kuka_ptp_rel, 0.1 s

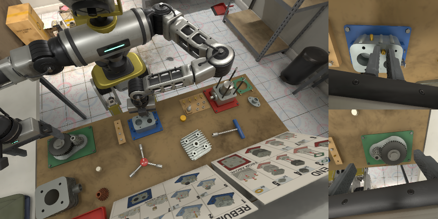R joints -4 89 26 131 -77 107 -138, 283 -349 225, 0 0 -100, 0 -100 0, 110. L joints 92 15 -104 124 84 -78 89, 271 11 78, 0 1 -100, 33 94 0, 14. Torso joints 391. Base. Camera 590 -49 736, -40 21 -89, 47 88 -1

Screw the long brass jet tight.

L: PTP_REL {A1 -0.12, A2 0.07, A3 0.09, A4 -0.02, A5 -0.01, A6 -0.07, A7 12.32}
